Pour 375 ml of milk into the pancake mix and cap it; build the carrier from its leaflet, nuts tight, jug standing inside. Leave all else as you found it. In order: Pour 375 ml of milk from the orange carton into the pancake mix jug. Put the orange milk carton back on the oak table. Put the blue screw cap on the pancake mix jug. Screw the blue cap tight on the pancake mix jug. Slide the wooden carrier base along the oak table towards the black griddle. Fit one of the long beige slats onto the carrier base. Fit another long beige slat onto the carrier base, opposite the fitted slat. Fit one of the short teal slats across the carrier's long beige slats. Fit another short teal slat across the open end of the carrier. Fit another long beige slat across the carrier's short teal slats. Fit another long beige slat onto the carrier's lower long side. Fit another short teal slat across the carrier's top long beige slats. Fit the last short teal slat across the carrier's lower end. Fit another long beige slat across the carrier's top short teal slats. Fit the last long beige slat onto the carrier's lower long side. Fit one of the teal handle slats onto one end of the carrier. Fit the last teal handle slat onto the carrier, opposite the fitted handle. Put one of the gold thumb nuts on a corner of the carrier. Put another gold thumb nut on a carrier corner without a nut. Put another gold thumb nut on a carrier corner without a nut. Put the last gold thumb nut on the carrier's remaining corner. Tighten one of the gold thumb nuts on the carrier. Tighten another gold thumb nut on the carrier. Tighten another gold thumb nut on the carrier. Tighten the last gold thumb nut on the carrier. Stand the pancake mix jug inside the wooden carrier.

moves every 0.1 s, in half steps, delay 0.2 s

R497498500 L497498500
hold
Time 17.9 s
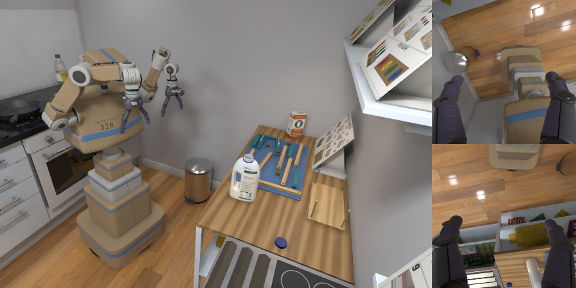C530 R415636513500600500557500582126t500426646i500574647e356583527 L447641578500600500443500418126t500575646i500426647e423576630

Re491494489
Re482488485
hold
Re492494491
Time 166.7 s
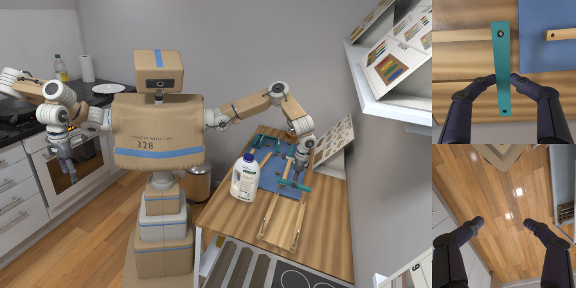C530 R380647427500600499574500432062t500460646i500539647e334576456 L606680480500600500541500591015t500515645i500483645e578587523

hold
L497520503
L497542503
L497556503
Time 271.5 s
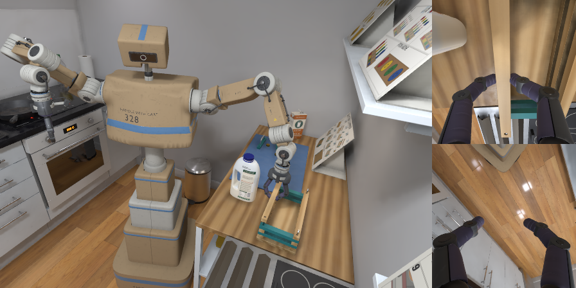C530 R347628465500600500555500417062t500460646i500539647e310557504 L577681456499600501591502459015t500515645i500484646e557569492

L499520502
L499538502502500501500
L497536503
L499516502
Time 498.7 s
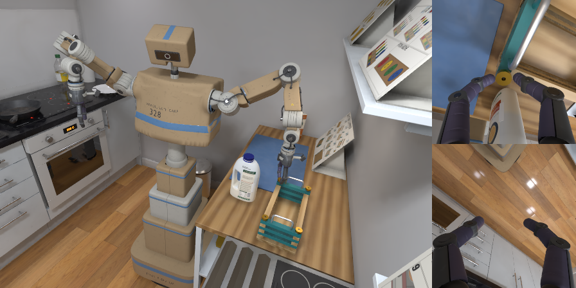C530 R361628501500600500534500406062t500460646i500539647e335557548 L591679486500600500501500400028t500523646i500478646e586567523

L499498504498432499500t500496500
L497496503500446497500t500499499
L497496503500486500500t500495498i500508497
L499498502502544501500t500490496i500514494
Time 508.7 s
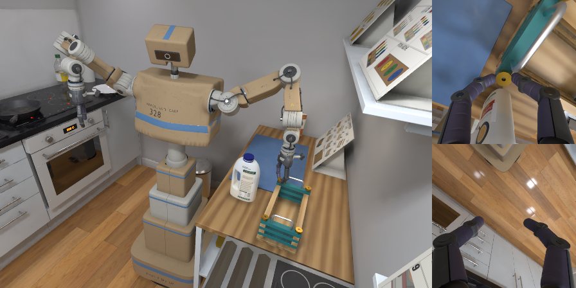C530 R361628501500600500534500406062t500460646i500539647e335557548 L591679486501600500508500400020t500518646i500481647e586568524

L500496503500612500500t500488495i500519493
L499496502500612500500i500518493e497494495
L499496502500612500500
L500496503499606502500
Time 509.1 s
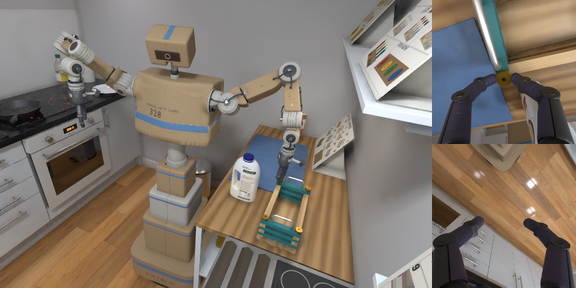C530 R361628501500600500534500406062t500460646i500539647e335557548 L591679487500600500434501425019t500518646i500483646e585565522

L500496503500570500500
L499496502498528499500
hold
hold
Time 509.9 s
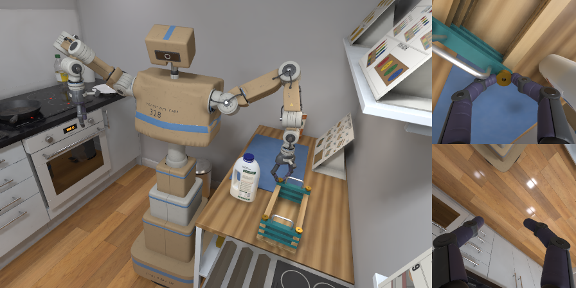C530 R361628501500600500534500406062t500460646i500539647e335557548 L591679487500600500403500475019t500518646i500482646e584564521

L499496504500382500500t500504500i500497500
L499498504500378500500
L497498503500378500500
L499498502500384500500i500499500e508514509
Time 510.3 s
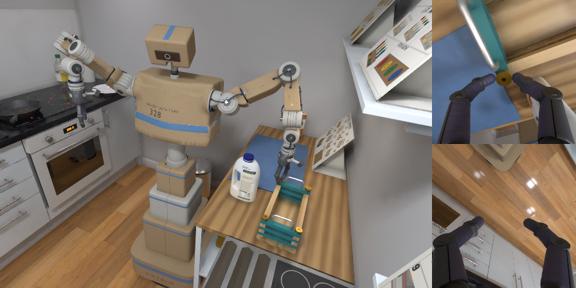C530 R361628501500600500534500406062t500460646i500539647e335557548 L591679487500600500440500420026t500522646i500479647e585565522

L499496502500424500500
hold
hold
L500498503500500500500
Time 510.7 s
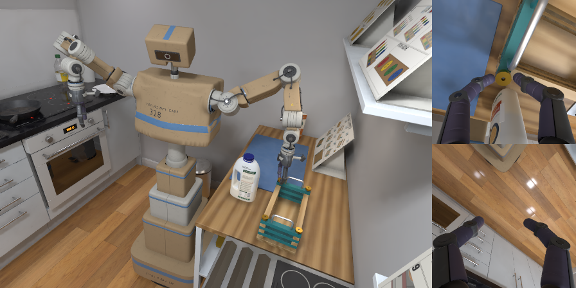C530 R361628501500600500534500406062t500460646i500539647e335557548 L591679486500600500501500400028t500522646i500478647e586567524

hold
L497498503500494500500t500495500i500506500
L497496503500464500500
L499496502500440500500t500495500
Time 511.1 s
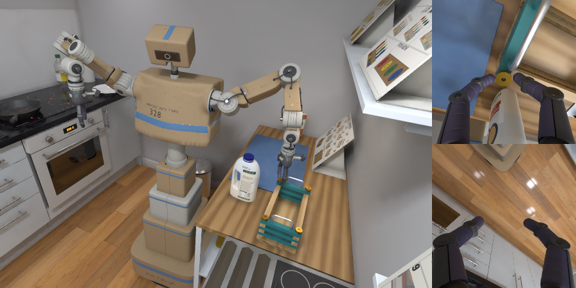C530 R361628501500600500534500406062t500460646i500539647e335557548 L591679486500600500502500400028t500522646i500478647e586567524

L500498503500452500500t500498499i500504498
L499498502500488500500t500494497i500511495
L499498502500542500500t500489496i500517493
L499496502500588500500t500488495i500517493
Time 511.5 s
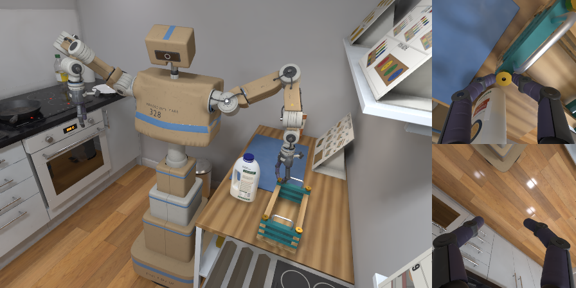C530 R361628501500600500534500406062t500460646i500539647e335557548 L591679487500600500531500405021t500519646i500481647e587568524

L499496502500612500500i500517493
L499496502498616499500t500489496i500518493
L500496503498616499500e495494496
L499496504500616500500
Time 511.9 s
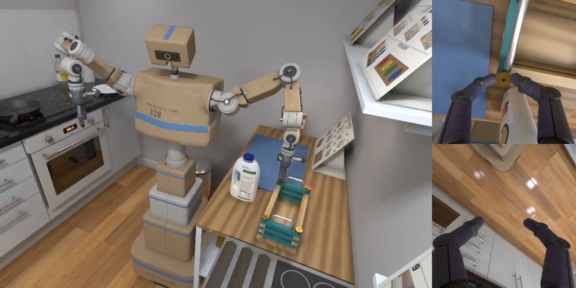C530 R361628501500600500534500406062t500460646i500539647e335557548 L591679486500600500471500404019t500518645i500482646e586567523

L499496502500614500500
L499496502500608500500
L499496502500570500500
L499496502500528500500
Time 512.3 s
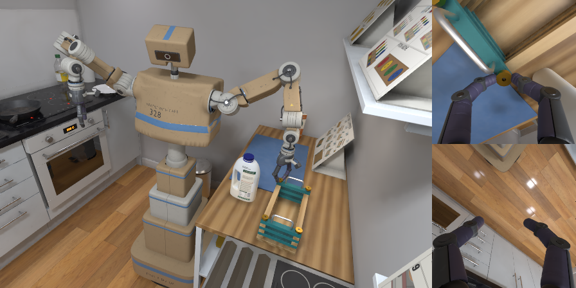C530 R361628501500600500534500406062t500460646i500539647e335557548 L591679487500600500411500455019t500518646i500483646e585565521

hold
hold
Lt500492497i500513495
L499496502499490502500t500497499i500505499
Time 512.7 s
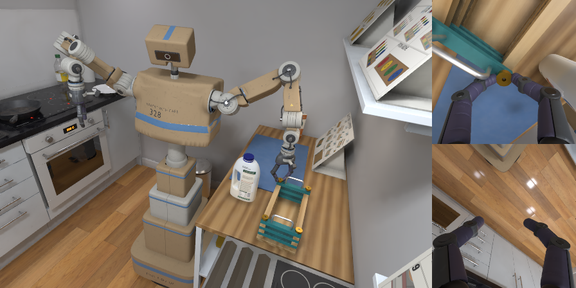C530 R361628501500600500534500406062t500460646i500539647e335557548 L591679487500600500403500475019t500518646i500483646e584564520

L499496502499450502500t500501500i500499500
L499496502500406500500t500503500i500497500
L497496503500380500500t500503500i500497500
L499496504500376500500
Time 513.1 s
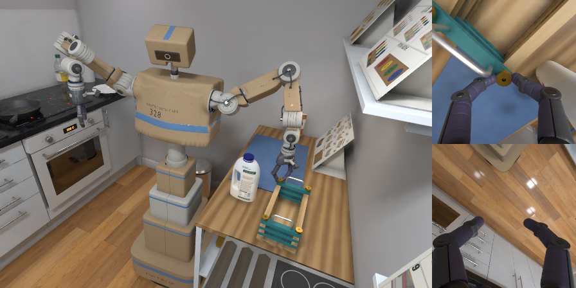C530 R361628501500600500534500406062t500460646i500539647e335557548 L591679486500600500412499453022t500519646i500481647e585565521

L499496504500374500500e508514515
L499498504501384498500
L499498502501426498500t500501500i500499500
L499498502500470500500
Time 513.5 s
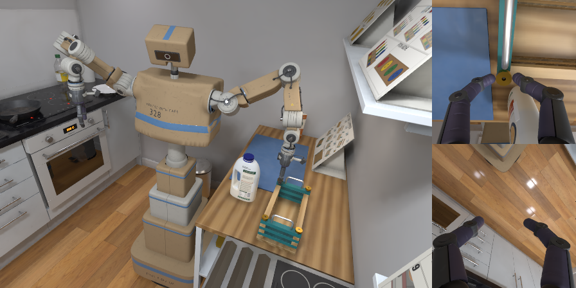C530 R361628501500600500534500406062t500460646i500539647e335557548 L591679487500600500479500402027t500522646i500479647e586566523

hold
hold
L499496504500460500500t500496500i500505500
L499496504500424500500
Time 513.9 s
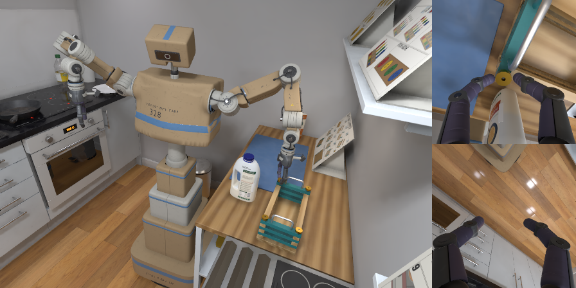C530 R361628501500600500534500406062t500460646i500539647e335557548 L591679486500600500502500400028t500522646i500478647e586568524

L500496503500440500500t500496500i500505500
L500496503500484500500t500501500i500506500
L499498502500544500500t500498499i500505498
L499498502498592499500t500493498i500511496
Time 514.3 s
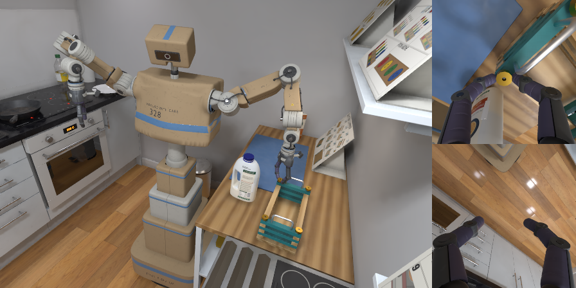C530 R361628501500600500534500406062t500460646i500539647e335557548 L591679487500600500537500407022t500520646i500481647e587568525

L499498502498616499500t500487496i500517493
L499496502500618500500t500488496i500518493
L499496502500620500500t500488496i500518493e495494493
L500496503500620500500
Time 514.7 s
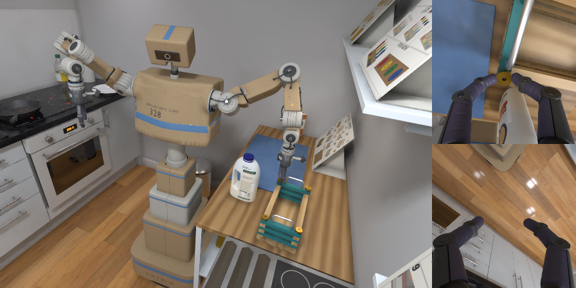C530 R361628501500600500534500406062t500460646i500539647e335557548 L591679487500600500475500403019t500518646i500483647e586567523

L499496502498620499500
L499496502498612499500
L499496502500572500500
hold
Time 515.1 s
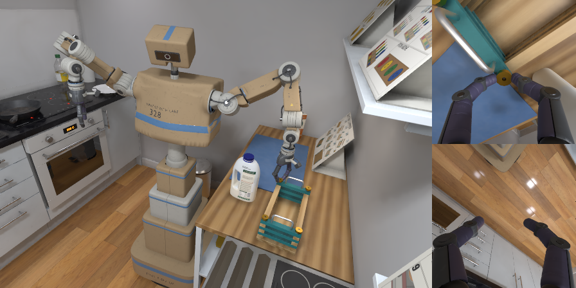C530 R361628501500600500534500406062t500460646i500539647e335557548 L591679487500600500411500454019t500518646i500483647e585565521

hold
hold
Lt500494498i500510497
L499496502499490502500t500499500i500501500
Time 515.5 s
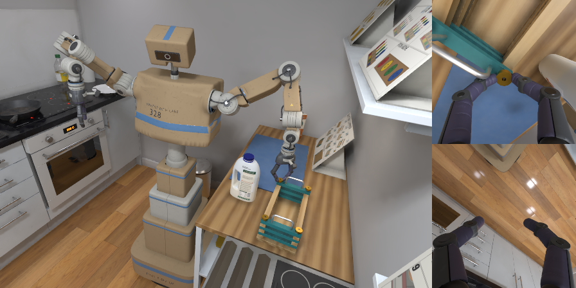C530 R361628501500600500534500406062t500460646i500539647e335557548 L591679487500600500403500475019t500518646i500483647e584564520

L499496502499450502500t500502500i500498500
L499498502500406500500t500504500i500496500
L499498504500382500500
L499498504500376500500t500503500
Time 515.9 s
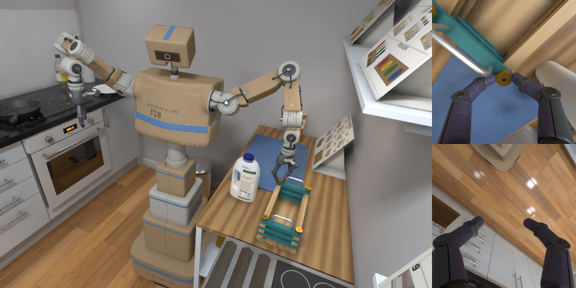C530 R361628501500600500534500406062t500460646i500539647e335557548 L591679486499600499411499454023t500520646i500481647e584564521

L497496503500376500500t500501500i500498500e508514512
L497496503501384498500
L499498502501426498500
L499498502500470500500i500500499
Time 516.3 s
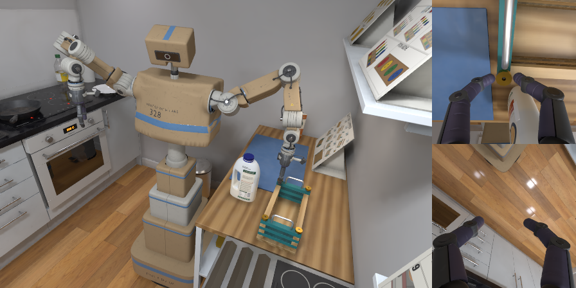C530 R361628501500600500534500406062t500460646i500539647e335557548 L591679487500600499479499402029t500523646i500478647e586566523

hold
hold
L500496503500462500500t500495500i500505500
L500498503500430500500i500504500
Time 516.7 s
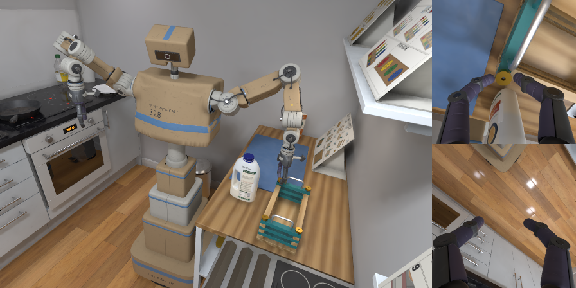C530 R361628501500600500534500406062t500460646i500539647e335557548 L591679486500600500502500400029t500523646i500478646e586567524

L500498503500444500500t500495500i500504500
L499498504500486500500t500499500i500505500
L499496504500544500500t500497499i500504499
L497496503500590500500t500492497i500510496
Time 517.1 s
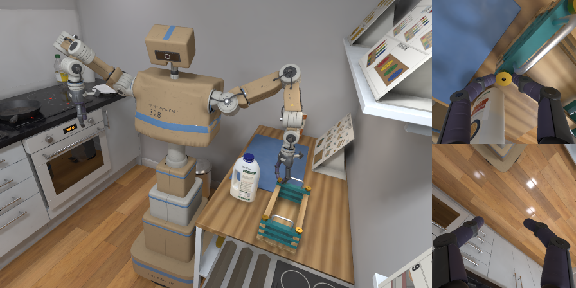C530 R361628501500600500534500406062t500460646i500539647e335557548 L591679487500600500534500406022t500519646i500481647e587568525

L499498502498614499500t500487495i500516494
L499498502498616499500t500487495i500516493
L499496502500618500500t500487495i500517493e497494495
L497496503500616500500
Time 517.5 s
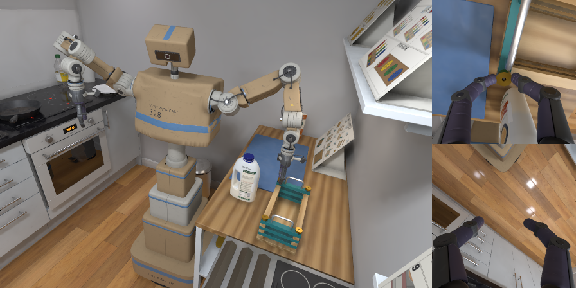C530 R361628501500600500534500406062t500460646i500539647e335557548 L591679487500600500473500404019t500518646i500482646e586567523

L500496503500618500500
L500496503500610500500
L499496502500572500500
L499496504498530499500
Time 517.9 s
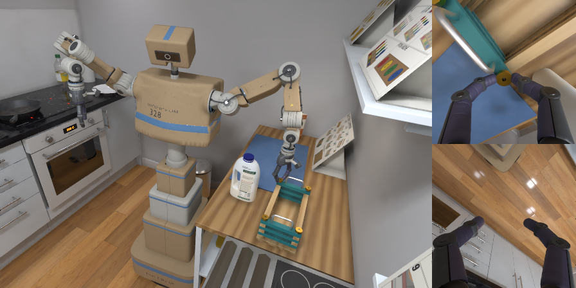C530 R361628501500600500534500406062t500460646i500539647e335557548 L591679487500600500411500455019t500518646i500483646e585565522

hold
hold
L499496502500498500500t500491497i500513496
L499496502500490500500t500497499i500504499
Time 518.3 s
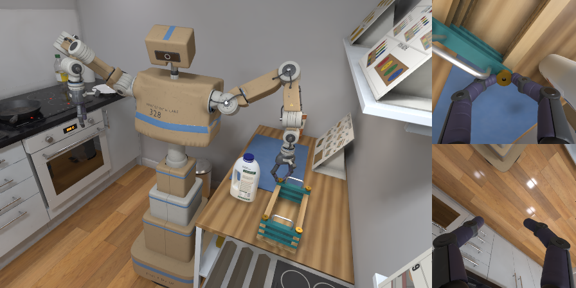C530 R361628501500600500534500406062t500460646i500539647e335557548 L591679487500600499403500476019t500518646i500483646e584564521

L499496502500450500500t500501500i500499500
L500496503500406500500t500503500i500497500
L500496503500382500500t500503500i500497500
L497498503500376500500
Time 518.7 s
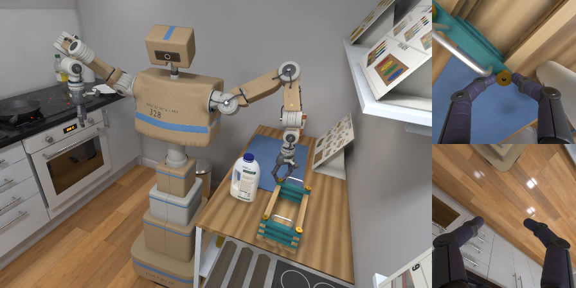C530 R361628501500600500534500406062t500460646i500539647e335557548 L591679487500600500412500453022t500519646i500481647e584565521

L499498502500376500500e510514513
L499498502500384500500t500501500
L499496502500424500500i500499500
L499496504500470500500
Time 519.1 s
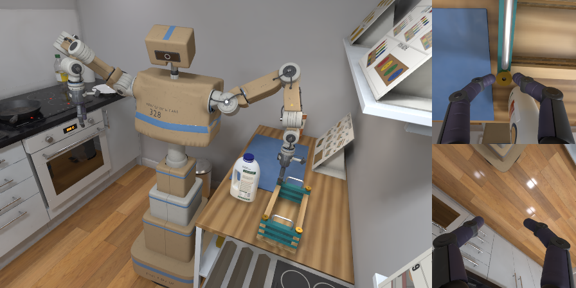C530 R361628501500600500534500406062t500460646i500539647e335557548 L591679487500600500479500402027t500522646i500479647e586567523

hold
hold
L499498502500458500500t500495500i500505500
L499498502500424500500
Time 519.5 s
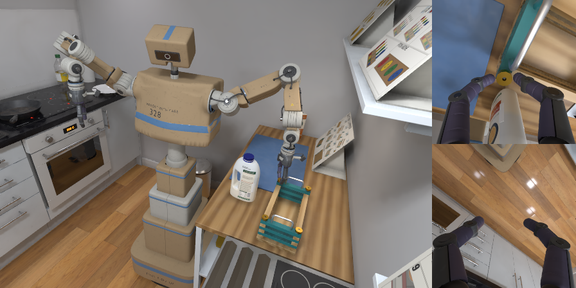C530 R361628501500600500534500406062t500460646i500539647e335557548 L591679487500600500501500400028t500523646i500478647e586567524

L499498502500440500500t500495500i500505500
L499498502500486500500t500499500i500501500
L499498502498544499500t500495498i500507497
L499496502498592499500t500490496i500514494
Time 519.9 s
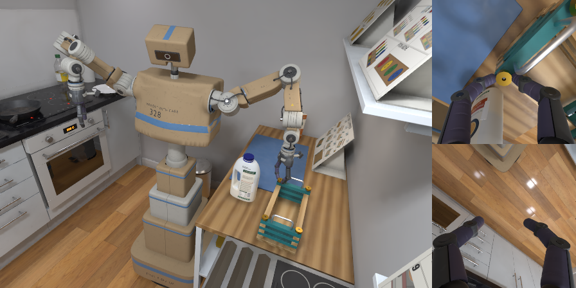C530 R361628501500600500534500406062t500460646i500539647e335557548 L591679487500600500537500407022t500519647i500481647e587568525

L499496504500616500500t500488495i500519493
L499496504500618500500i500518493
L499496502500618500500t500488495e497494495
L499496502500618500500
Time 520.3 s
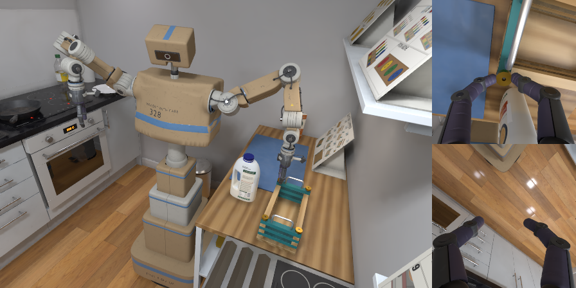C530 R361628501500600500534500406062t500460646i500539647e335557548 L591679487500600500474500403019t500518646i500482646e586567523

L499496502500622500500
L499496502498612499500
L499496502498572499500
hold
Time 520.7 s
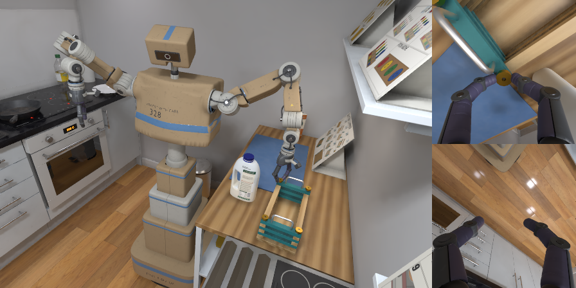C530 R361628501500600500534500406062t500460646i500539647e335557548 L591679487500600500411500455019t500518646i500482646e585565521

hold
L499496502499500502500
hold
L499496502500500500500
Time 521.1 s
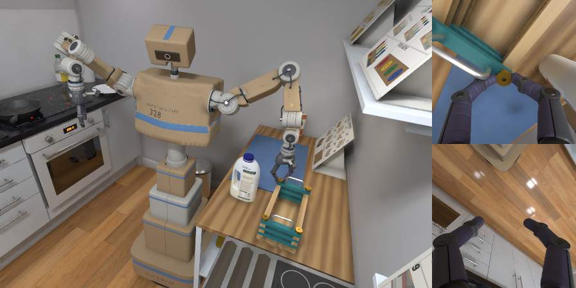C530 R361628501500600500534500406062t500460646i500539647e335557548 L591679487500600500403500475019t500518646i500482646e584564521

hold
hold
Lt500491497i500513495
L499494502500490500500t500497499i500505499
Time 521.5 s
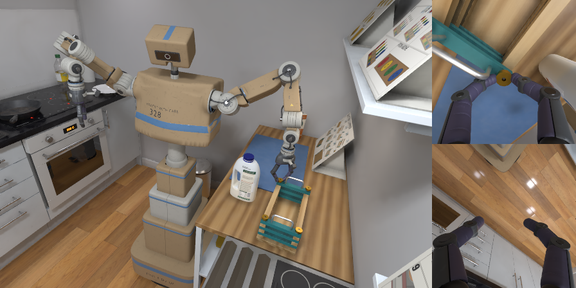C530 R361628501500600500534500406062t500460646i500539647e335557548 L591679487500600500403500475019t500518646i500482646e585564521

L499494502500448500500t500501500i500499500
L499496502500404500500t500503500i500497500
L499496504500384500500t500503500
L499496504500376500500
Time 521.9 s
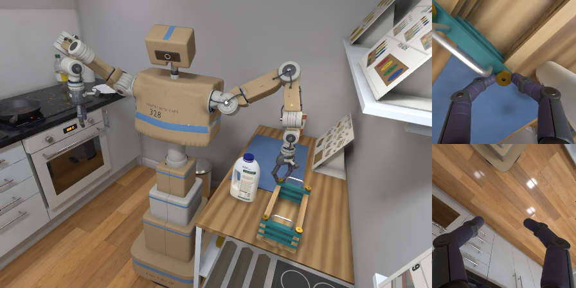C530 R361628501500600500534500406062t500460646i500539647e335557548 L591679486500600500412500453022t500519646i500481647e585565521

L499496504500376500500t500501500i500499500
L499498502500384500500t500501500e508514512
L499498502500426500500t500501500
L499498502500468500500t500501500
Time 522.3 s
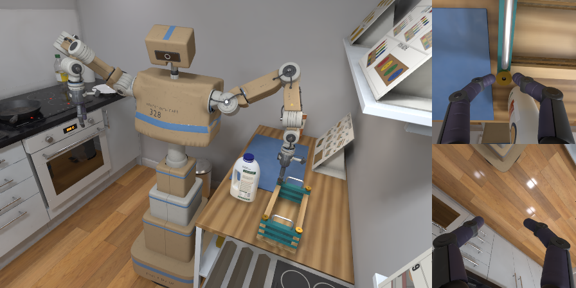C530 R361628501500600500534500406062t500460646i500539647e335557548 L591679487500600500478500402026t500522646i500479646e585566523

hold
hold
L499496504500458500500t500495500i500505500
L499496504500424500500
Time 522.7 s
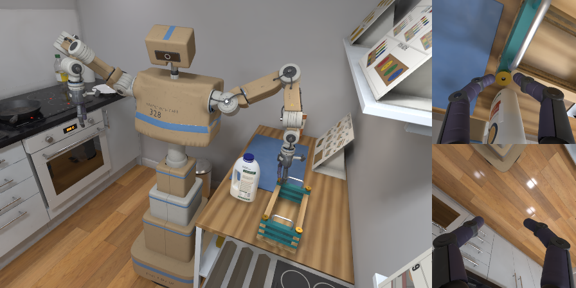C530 R361628501500600500534500406062t500460646i500539647e335557548 L591679486500600500501500400028t500522646i500478647e586568524

L500498503500438500500t500495500i500505500
L499498502500486500500t500499500i500501500
L497498503500544500500t500495498i500508497
L499498504500592500500t500491496i500514494
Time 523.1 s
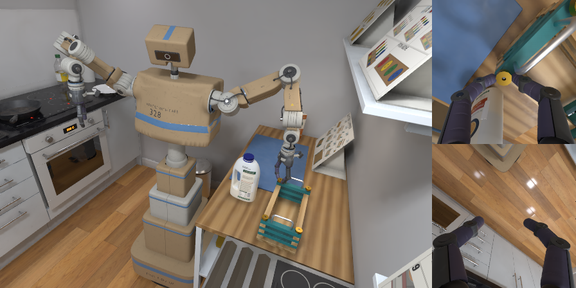C530 R361628501500600500534500406062t500460646i500539647e335557548 L591679487500600500537500407021t500519646i500481647e587568525

L500498503498614499500t500488495i500518493
L499496502498618499500
L499496502498622499500t500488496e495492493
L499496502500622500500
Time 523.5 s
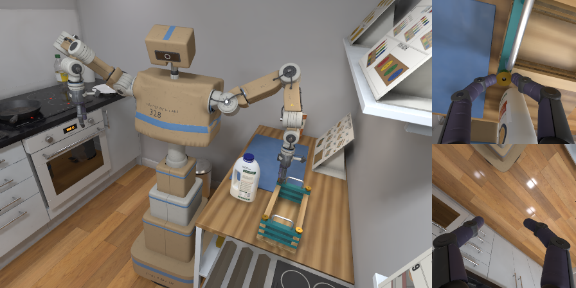C530 R361628501500600500534500406062t500460646i500539647e335557548 L591679487500600500476500403019t500518646i500483646e586567523

L499496502500618500500
L499496502500610500500
L499496502500570500500
L500496503500528500500
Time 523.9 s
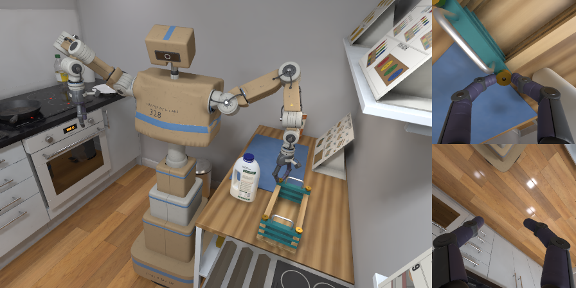C530 R361628501500600500534500406062t500460646i500539647e335557548 L591679487500600500411500455019t500518646i500482646e585565521

hold
hold
L499496502t500491497i500513496
L499496502498490499500t500497499i500504499
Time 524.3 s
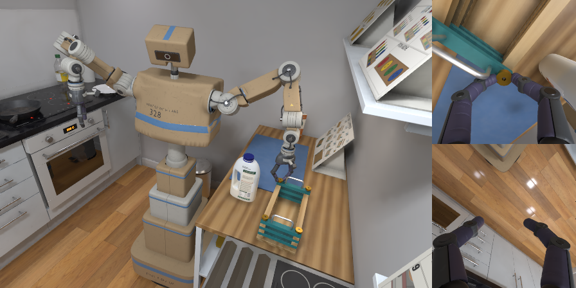C530 R361628501500600500534500406062t500460646i500539647e335557548 L591679487500600500403500475019t500518646i500483646e584564520

L499496502498452499500t500501500i500499500
L499496502500412500500t500503500i500497500
L499496502499392502500t500503500i500497500e508512512
L497498503500386500500
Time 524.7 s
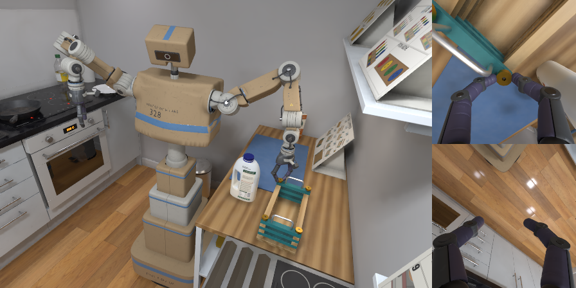C530 R361628501500600500534500406062t500460646i500539647e335557548 L591679486501600500411500455022t500519646i500481647e584564521

L499498504500386500500
L497498503500384500500t500501500
L499496502500384500500i500499500
L499496502500390500500t500501500
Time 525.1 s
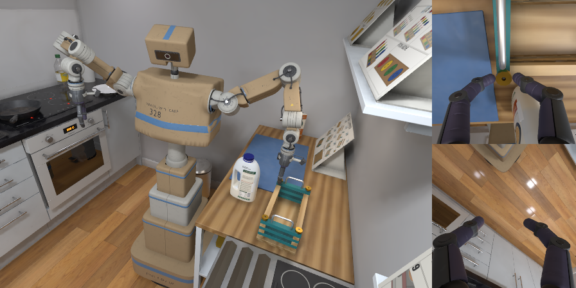C530 R361628501500600500534500406062t500460646i500539647e335557548 L591679487500600500471500404027t500522646i500479647e586566523

L500496503500432500500
L499498504500472500500
hold
hold
